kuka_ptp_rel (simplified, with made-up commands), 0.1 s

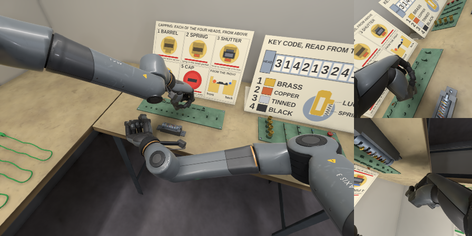R joints 64 25 -95 99 -37 -52 -42, 529 191 918, 81 37 46, 16 61 -78, 0, tips 38 63 102, 25 42 64, 6 40 65, -13 37 59. L joints 110 53 -120 106 82 -19 38, 613 34 881, 1 0 -100, -70 71 0, 0, tips 17 -39 108, 24 -50 109, 6 -44 66, -13 -42 59. Torso joints 566. Base. Head 6 46. Camera 130 8 1321, 69 7 -72, 10 -99 0

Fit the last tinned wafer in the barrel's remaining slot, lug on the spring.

R: PTP_REL {A1 -0.02, A2 -0.11, A3 -0.03, A4 -0.15, A5 -0.03, A6 0.01, A7 0.03}
L: PTP_REL {A1 -4.25, A2 2.43, A3 6.31, A4 0.02, A5 7.38, A6 -4.25, A7 -14.47}
